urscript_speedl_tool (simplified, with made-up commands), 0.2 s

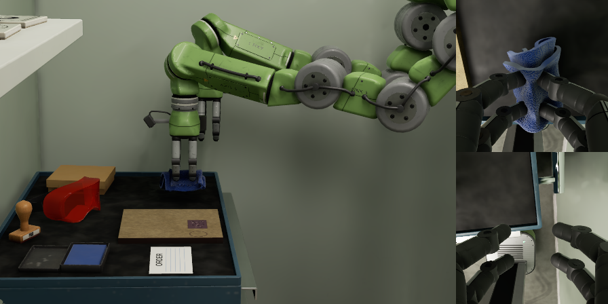R -39 402 1840, 1 100 0, 1 0 100, 41, tips 18 -28 146, 18 28 146, -18 28 147, -18 -28 146. L -89 452 1629, 0 100 0, -4 0 100, 8, tips 19 11 146, 18 -13 146, -18 -11 147, -18 14 146. Camera 518, 1 24 97, 100 -2 0

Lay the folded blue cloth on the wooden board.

right: speedl(in_tool([0.002, 0.000, 0.001, 0.00, 0.00, 0.00]), a=5)
right: rq_move(173)
right: set_thumb([0.000, 0.000, 0.000])
right: set_index([0.000, 0.000, 0.000])
right: set_middle([0.000, 0.000, 0.000])
right: set_ring([0.000, 0.000, 0.000])
left: speedl(in_tool([0.005, -0.025, -0.004, 0.00, 0.00, 0.00]), a=5)
left: rq_move(254)
left: set_thumb([0.000, 0.000, 0.000])
left: set_index([0.000, 0.000, 0.000])
left: set_middle([0.000, 0.000, 0.000])
left: set_ring([0.000, 0.000, 0.000])
